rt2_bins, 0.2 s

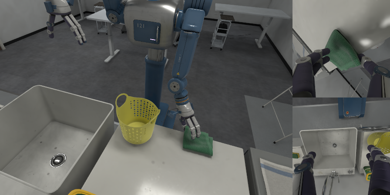R 547 -225 392, 0 0 -100, 0 100 0, 126, tips 0 -75 146, 12 74 147, -12 74 147. L 566 351 47, 33 46 -83, -70 -47 -54, 70, tips 0 51 146, 12 -36 147, -12 -37 147. Camera 1067 277 650, -72 -21 -66, -31 95 4

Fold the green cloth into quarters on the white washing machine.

0 128 128 128 128 128 128 0 128 128 128 128 128 128 128 128 128 126 128 127 127 130 134 121 128 128 128 128 130 128 128 130 128
